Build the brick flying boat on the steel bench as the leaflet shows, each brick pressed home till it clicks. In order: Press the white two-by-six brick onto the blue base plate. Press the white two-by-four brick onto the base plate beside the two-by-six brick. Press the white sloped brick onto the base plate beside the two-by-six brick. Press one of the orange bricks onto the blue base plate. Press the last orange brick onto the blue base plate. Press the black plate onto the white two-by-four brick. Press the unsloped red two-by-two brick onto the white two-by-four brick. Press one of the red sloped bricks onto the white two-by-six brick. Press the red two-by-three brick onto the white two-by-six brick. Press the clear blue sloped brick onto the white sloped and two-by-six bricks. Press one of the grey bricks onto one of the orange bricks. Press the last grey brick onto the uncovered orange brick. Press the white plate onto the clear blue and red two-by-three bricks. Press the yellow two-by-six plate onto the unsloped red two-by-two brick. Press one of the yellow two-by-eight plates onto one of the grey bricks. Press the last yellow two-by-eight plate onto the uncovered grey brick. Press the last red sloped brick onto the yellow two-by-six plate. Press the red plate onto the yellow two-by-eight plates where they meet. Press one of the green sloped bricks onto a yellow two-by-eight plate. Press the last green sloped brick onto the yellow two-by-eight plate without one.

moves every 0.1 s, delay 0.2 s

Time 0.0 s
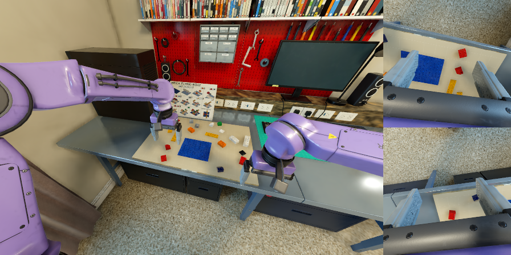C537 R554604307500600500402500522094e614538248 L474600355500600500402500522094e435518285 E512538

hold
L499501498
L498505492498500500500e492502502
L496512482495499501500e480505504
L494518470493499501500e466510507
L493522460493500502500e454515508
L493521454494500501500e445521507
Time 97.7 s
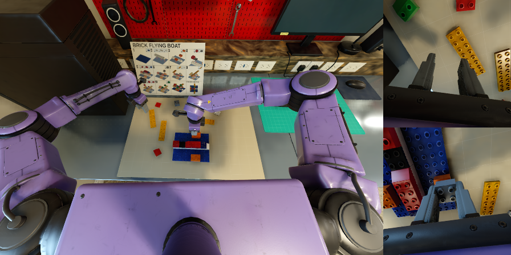C563 R503659325500600500505500600030e579570312 L430657359500600500585500447040e387583290 E499563

hold
hold
R500503500500499500500
R500506501
R500507501
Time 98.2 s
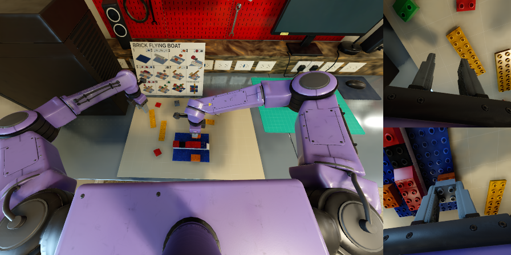C563 R504660323500600500505500600030e580570312 L430658359500600500585500447040e387583290 E499563

R501506500
R501506500
R500507500
R500510500
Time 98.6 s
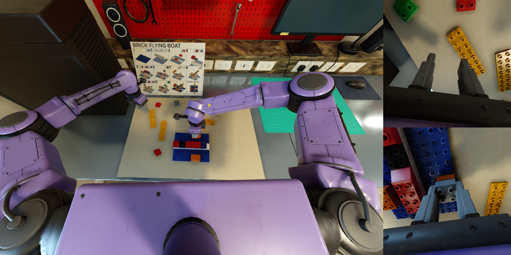C563 R504662323500600500504500600030e579571312 L430658359500600500585500447040e387583290 E499563

R500513500
R500513500
hold
hold
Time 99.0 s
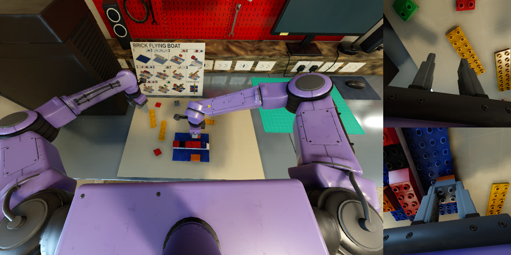C563 R504663324500600500504500600031e579572313 L430657359500600500585500447040e387583290 E499563

hold
R500506500
R500501500
R500500500
R500500500500500500510
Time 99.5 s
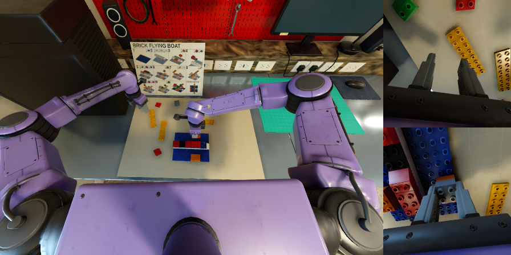C563 R504663324500600500504500600031e579572313 L430657359500600500585500447040e387583290 E499563

hold
hold
hold
R500497500 L501500500500499500500
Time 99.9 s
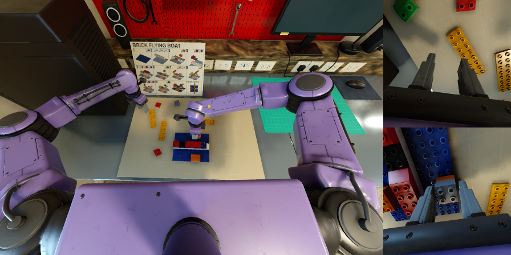C563 R504663323500600500504500600041e579572312 L430657359500600500585500447040e387583290 E499563

R500488500 L508501503500496500500
R501478501 L517502507500492500507e510505509
R506472506500502500500 L530503513500487500500
R514472514500504500507 L540504518500482500500
R526481528499508500500 L548504521500479500500
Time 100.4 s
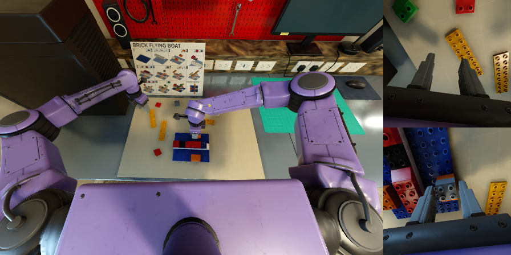C563 R504660323500600500504500600041e580570312 L432658360500600500587500450048e388583291 E499563

R537492541499511500500 L551505523500477500500
R545504550500514500500 L553505523501476500500e546505528
R549511554500515500500 L553505523501476501500e549506525
R550515555500516500500 L553505523501476500500
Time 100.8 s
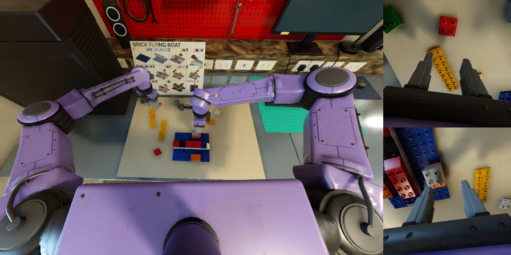C563 R511653330500600500511500599048e586566310 L446658366500600499595499469047e399584299 E499563

R549517554500515500500 L551505522501476500500
R546516550500514500500 L547505521501478500500
R541515545501513499500 L542504518500480500500
R533512535501510499500 L533503515500485500500
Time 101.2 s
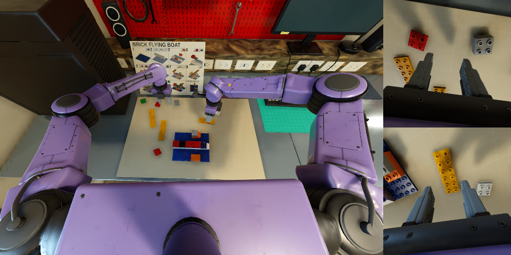C563 R526656348500600499527501596048e592569308 L462660373500600500600500496047e415585307 E499563

R524508526501507499500 L524502510500489500500
R514504515 L514501506501494500500
R506502507500502500500
hold
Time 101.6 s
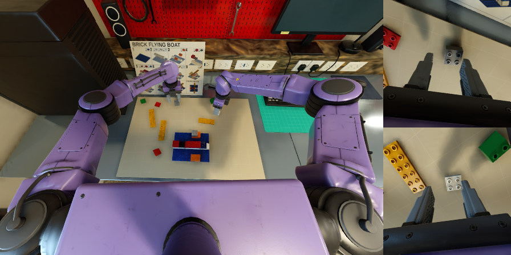C563 R537661360500600500539500592048e593572307 L474661378500600499599500515047e430586310 E499563

hold
hold
hold
L500506500500499500500
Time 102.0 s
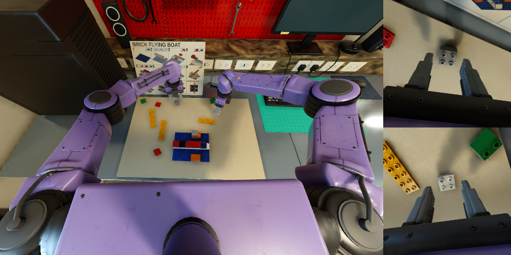C563 R539661362500600500541500591048e593572307 L476661379500600500598500518047e432586310 E499563

L500513499
L500519499
L500520500500499500500
L500516500
hold
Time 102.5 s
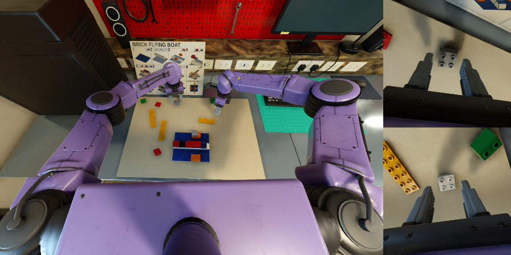C563 R539661362500600500541500591048e593572307 L476664379500600500598500518047e433587310 E499563

hold
L500502500
hold
L500501500500500500460
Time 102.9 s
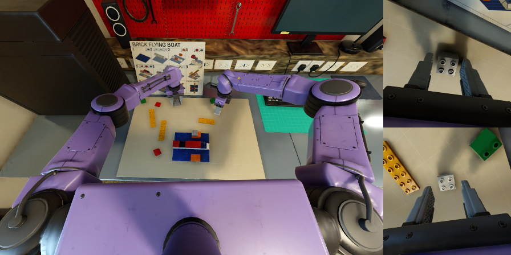C563 R539661362500600500541500591048e593572307 L476668379500600500598500519047e435589310 E499563

L500500500500500500460
L500500499500500500469
hold
hold
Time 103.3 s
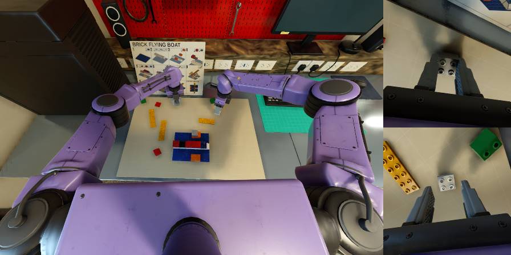C563 R539661362500600500541500591048e593572307 L476668379500600500598500519030e435589310 E499563

hold
L501492495e490499499
L503484488500501500500
L508478473500502500500
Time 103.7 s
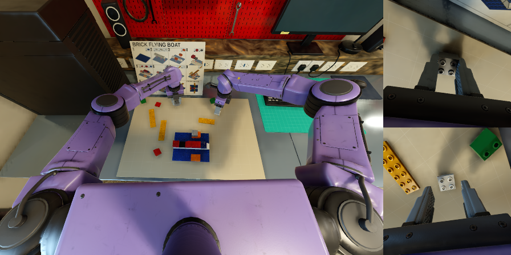C563 R539661362500600500541500591048e593572307 L476668379500600500598500519030e435589310 E499563

L512476458500503500500
L516479445500504500500e460484496
L518482437499505500500e464486494
L519486433499505500500e471489494
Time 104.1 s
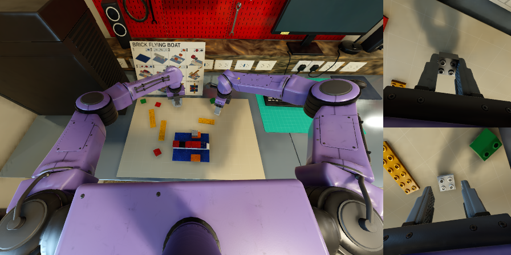C563 R539661362500600500541500591048e593572307 L479662370500600501599500517030e427586310 E499563

L520487432499505500500e478489495
L520489432499505500500
L520489432499505500500
L520489432499505500500e494489499
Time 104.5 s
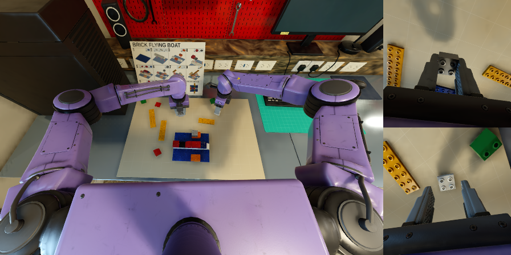C563 R539662362500600500541500591048e593573307 L485657350500600501599500512030e416582308 E499563

L521489432499505500500e497490500
L520489432499505500500e504491502
L520490432499505500500e506491503
L520491432499505500500e513491505
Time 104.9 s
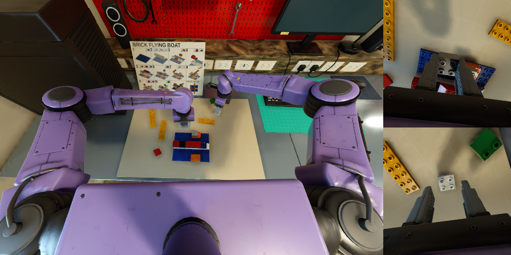C563 R539662362500600500541500591048e593572307 L492654328500600501600500506030e413578307 E499563

L520492433499505500500e518493505
L520497435499505500500e521495507
L518502441499505500500e525501506
L514513453
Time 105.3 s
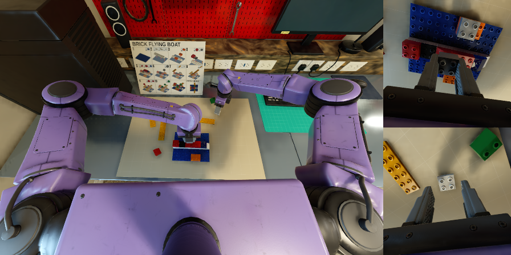C563 R539661362500600500541500591048e593573307 L498651307500600501600500501030e416575308 E499563

L509520467
L505523481500501500500
L502520491500501500500
L501513497
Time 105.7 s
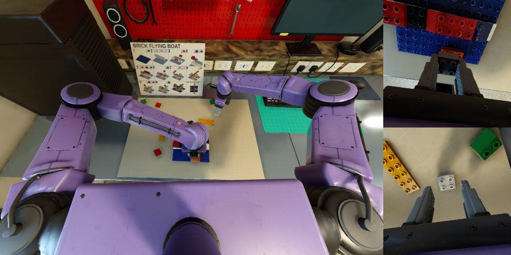C563 R539663362500600500541500591048e592573308 L502656293500600500600500497030e423578310 E499563

hold
hold
hold
hold
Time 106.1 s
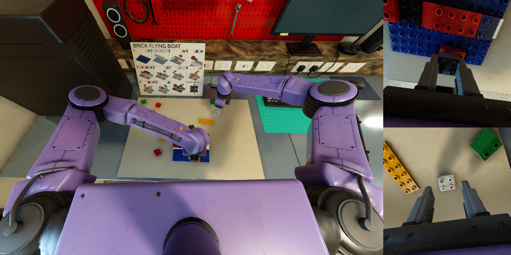C563 R539663362500600500541500591048e592573307 L503661291500600500600500496030e425581310 E499563

L500503500
L500506500
L500507500
L500506500
L500506500
L500507500e499507500
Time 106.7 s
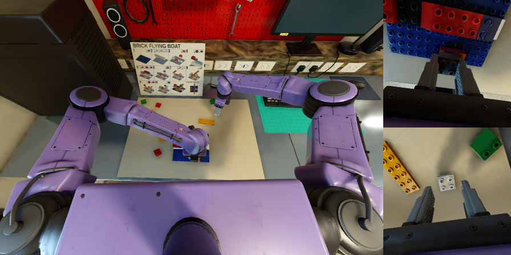C563 R539663362500600500541500591048e592573307 L503662291500600500600500496030e425582310 E499563

L500510500e499509500
L500513500e500512499
L500512500
hold
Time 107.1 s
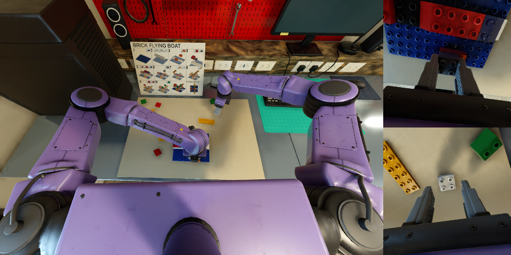C563 R539662362500600500541500591048e593573308 L503662291500600500600500496030e425582310 E499563

hold
hold
R501508501 L499506500
R501516501 L499501500
